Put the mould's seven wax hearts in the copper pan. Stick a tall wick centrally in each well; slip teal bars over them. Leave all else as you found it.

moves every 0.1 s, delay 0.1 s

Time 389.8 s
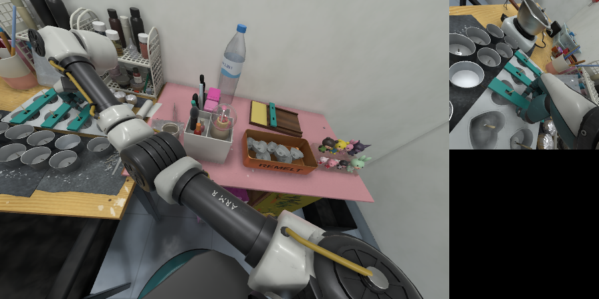C551 R407601350500600507400501500012t515528624i515564625m507544564r490541558l478541552e481570290 E462536

hold
hold
Rt500505499i500496499
Rt500501500i500499500
Rt500498500i500502500
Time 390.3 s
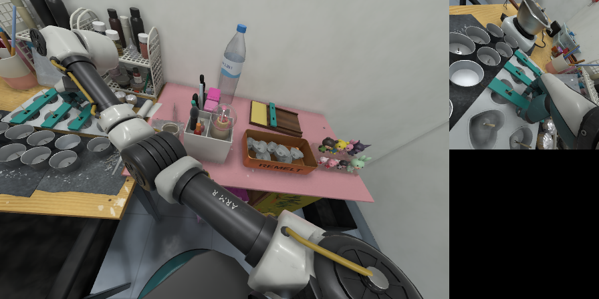C551 R408601351500600507400501500012t515528624i515565625m507544564r490541558l478541552e481570290 E462536

Rt500497500i500502500
Rt500498500
Ri500501500
R500496498i500501500m500499505r500500502l500499502
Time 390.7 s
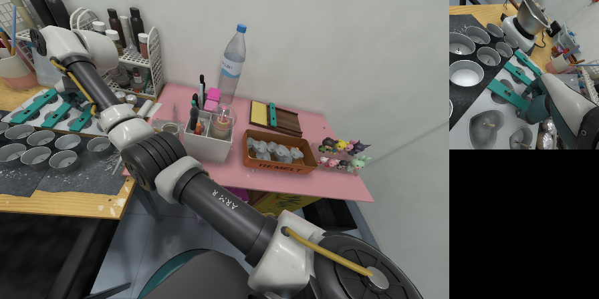C551 R408601351500600507400501500016t515525624i515567625m507544564r490541558l478541552e481570290 E462536

R500490498i500501500m500499507l501497503
R501482498i500501500m500499507r500499506l501499505
R502475499m500500505
R504467501r500499504l500500503
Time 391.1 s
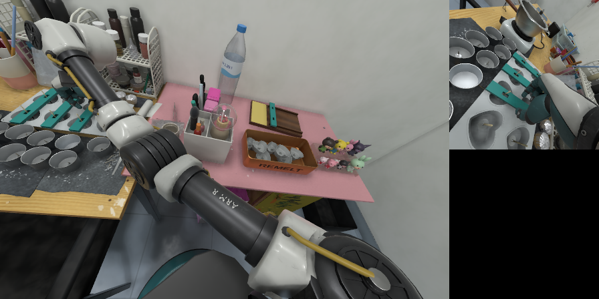C551 R408597350500600507400500500016t515525624i515569625m507543572r490540562l479539556e481568290 E462536

R509456504501501500500r500500502
R514447507r500500502l500500502
R520444510502501501500
R525446513503501501500m499500501
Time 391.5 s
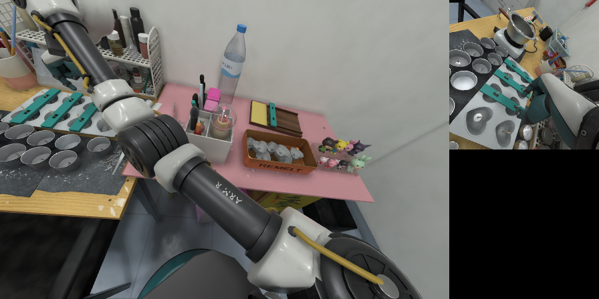C551 R412579353500600509400500501016t515525624i515569625m507543573r490540565l478539559e481561293 E462536

R528449515503502502500
R531450516503502502500
R533452517503502502500
R535453518503502502500
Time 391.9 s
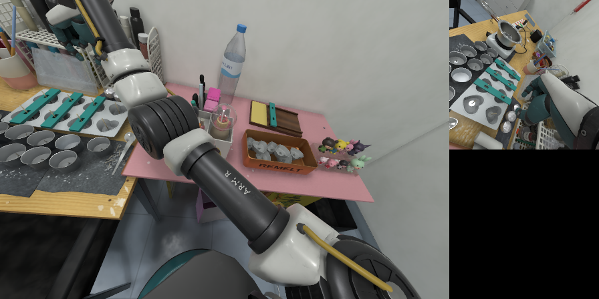C551 R423559360498599513400497503016t515525624i515569625m506543574r490540566l478539559e485553299 E462536

R536455518503503502500
R538457518503503502500
R540459519504503502500
R542461519504503502500
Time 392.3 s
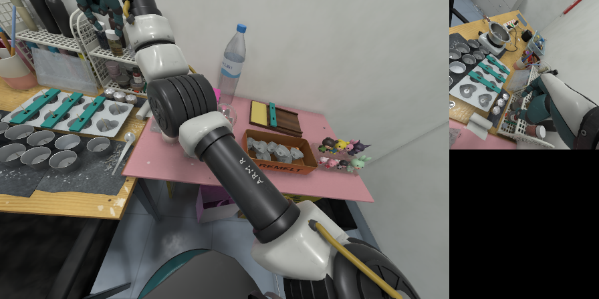C551 R438542368495598517400494507016t515525624i515569625m506543574r490540566l478539559e492545305 E462536

R543462519504503503500
R544464519503503503500
R547466519503503504500
R548469518504503504500
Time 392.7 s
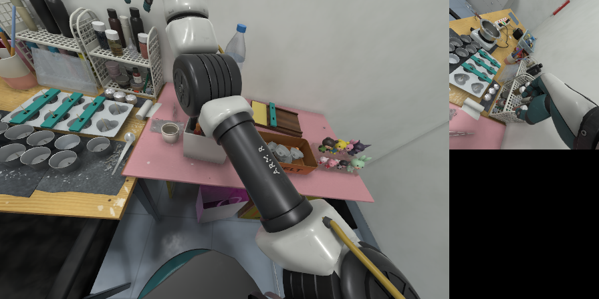C551 R455528377492597522401489510016t515525624i515569625m506543574r490540566l478539559e501536311 E462536

R550472517504504504500
R551474516503504504500
R553477515503504505500
R554482514503504505500
